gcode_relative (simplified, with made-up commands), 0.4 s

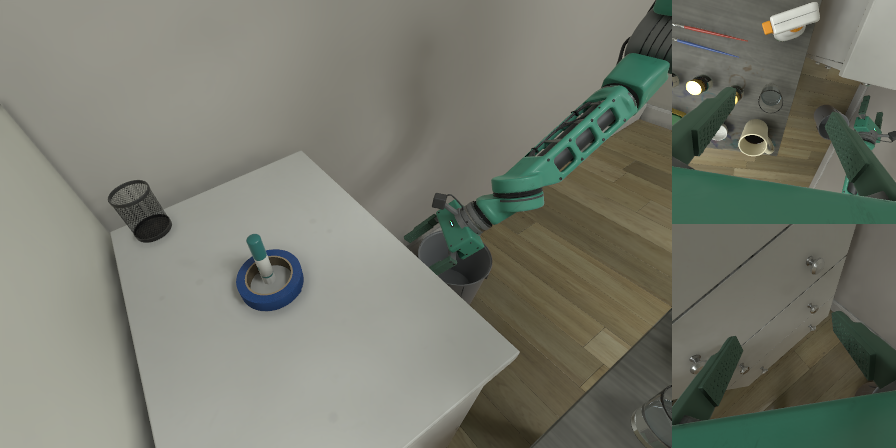R 356 -389 138, 56 -47 -68, -64 -77 0, 104. L 503 24 498, 5 -7 -100, -19 -98 6, 104. Camera 768 -117 747, -42 -56 -71, -73 67 -10

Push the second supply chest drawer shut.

M2
